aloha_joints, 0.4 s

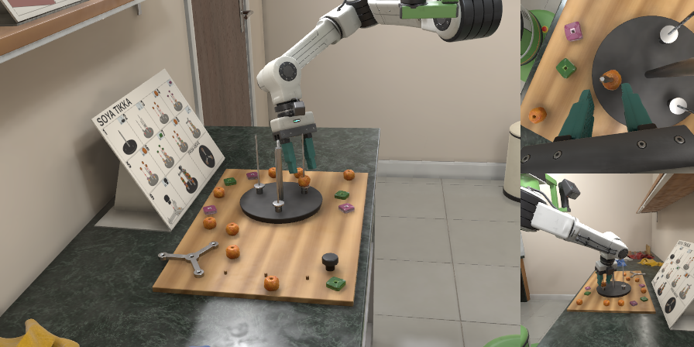R joints 61 88 -116 106 -75 63 -89, 679 10 906, -23 32 -92, 81 59 0, 39. Torso joints 457. Base. Camera 475 1347 1494, 20 -89 -41, -98 -20 -6
[1.060, 1.529, -2.020, 1.855, -1.303, 1.104, -1.551, 0.42, 0.457, 0.000, 0.000, 0.000]

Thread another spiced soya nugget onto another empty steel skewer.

[1.088, 1.534, -2.020, 1.655, -1.264, 1.309, -2.106, 0.42, 0.457, 0.000, 0.000, 0.000]
